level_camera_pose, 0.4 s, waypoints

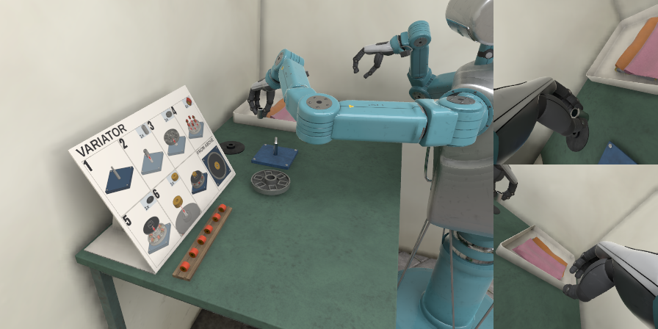R 429 361 1303, -29 94 19, -79 -35 51, 24, tips 15 27 124, 21 66 125, 4 66 125. L 46 441 1114, -7 100 7, 69 10 -71, 14, tips 15 -30 124, 21 -60 125, 5 -59 125. Base. Camera 565, 0 50 86, 100 0 0
R607590576471594519421465551024t500500500i500500500m500500500 L511610528493600507569510429014t500500500i500500500m500500500 B500500500

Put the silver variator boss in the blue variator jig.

Rm500499500 L524614504494600507569509428000t501491498i500505499m500504498
